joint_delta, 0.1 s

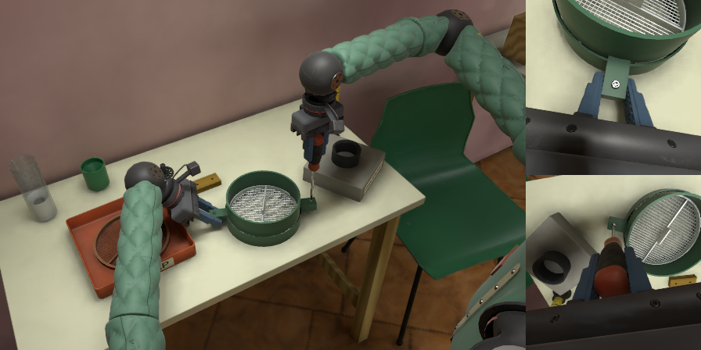R joints 99 43 -81 123 103 -99 -79, 604 -103 200, 0 0 -100, 34 94 -1, 29. L joints 72 35 -71 87 119 -92 -82, 774 69 26, -50 -50 -71, -71 70 0, 26. Torso joints 512. Camera 190 665 940, 43 -59 -68, -81 -59 -1

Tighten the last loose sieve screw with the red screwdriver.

R487498514501494490223471 L500501500501500502503474
